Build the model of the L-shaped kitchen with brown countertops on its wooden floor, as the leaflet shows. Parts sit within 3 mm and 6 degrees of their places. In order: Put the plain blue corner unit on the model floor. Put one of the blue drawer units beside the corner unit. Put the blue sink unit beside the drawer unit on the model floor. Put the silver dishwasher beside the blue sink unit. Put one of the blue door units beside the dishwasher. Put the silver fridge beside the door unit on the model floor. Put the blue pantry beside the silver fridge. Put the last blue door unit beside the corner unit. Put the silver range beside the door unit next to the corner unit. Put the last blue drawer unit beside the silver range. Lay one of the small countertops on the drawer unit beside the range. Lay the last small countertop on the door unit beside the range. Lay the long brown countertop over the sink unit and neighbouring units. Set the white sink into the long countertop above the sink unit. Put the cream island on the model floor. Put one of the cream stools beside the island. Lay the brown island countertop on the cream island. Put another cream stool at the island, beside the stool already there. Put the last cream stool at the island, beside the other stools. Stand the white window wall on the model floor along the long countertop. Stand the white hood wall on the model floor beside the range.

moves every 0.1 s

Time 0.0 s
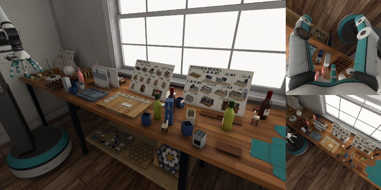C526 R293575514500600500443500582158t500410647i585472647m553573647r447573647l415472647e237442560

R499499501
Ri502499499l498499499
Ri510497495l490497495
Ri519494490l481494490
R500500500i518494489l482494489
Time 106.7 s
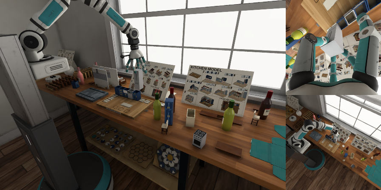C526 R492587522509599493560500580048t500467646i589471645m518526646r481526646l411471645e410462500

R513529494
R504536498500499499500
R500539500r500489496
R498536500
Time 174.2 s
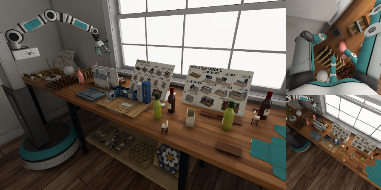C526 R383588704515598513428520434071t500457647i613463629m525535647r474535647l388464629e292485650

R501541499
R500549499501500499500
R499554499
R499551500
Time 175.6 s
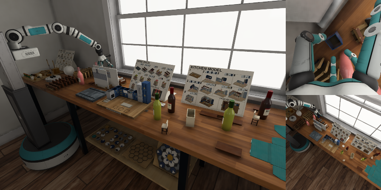C526 R383626704515598514426521436071t500457647i613463629m526535647r474535647l388464629e298510654

hold
hold
R498498500
hold
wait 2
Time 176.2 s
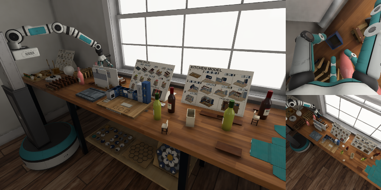C526 R383626704515598514426521436071t500457647i613463629m526535647r474535647l388464629e298510654

R499509500500499500500
R499519500
R499525500
R499523500t500502500m499498500r502498500
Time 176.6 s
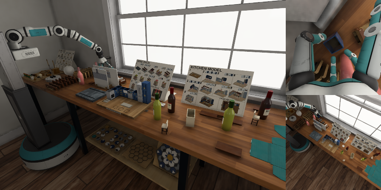C526 R383634705515598514427520435071t500457647i613463629m525535647r474535647l388464629e298517654

R499519499t500506500m497495500r504495500
R499512499t500509500m495493500r506493500
R499506499t500510500m494492500r506491500
Rt500506500m497496500r503495500
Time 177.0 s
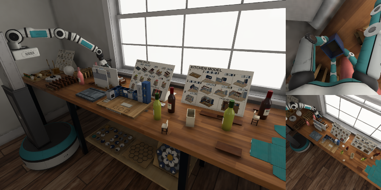C526 R383640705515598514427520435053t500466647i613463629m521528647r480528647l388464629e298523654

Rt500501500m497495500
Rt500506497i498500501m498496498r503496498l501500501
Rt500512495i495501504m495493496r505492496l505501505
Rt500516493i494502505m494491495r507489495l506502505
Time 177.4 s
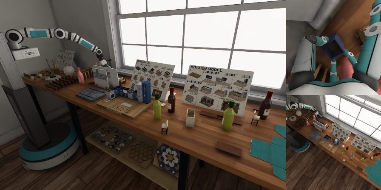C526 R383640705515598514427520435050t500467646i610464631m519527646r481527646l390464632e298523654

Rt500514494i494502505l506502505
Ri494502505l506502505
R499497500i494502505m496490497r505489496l506502505
R499490500i494502504m497490497l506502504
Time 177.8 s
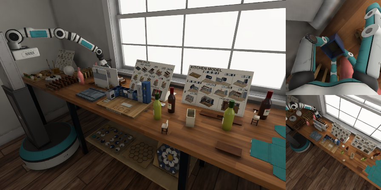C526 R383639705515598514427520435049t500467646i603466637m518527646r482527646l397467638e298523654

R499481499i494502504r504489496l506502504
R499471499i494502504l505502503
R499463499i493502504l506502503
R499453500i493502504r504488496l505502503
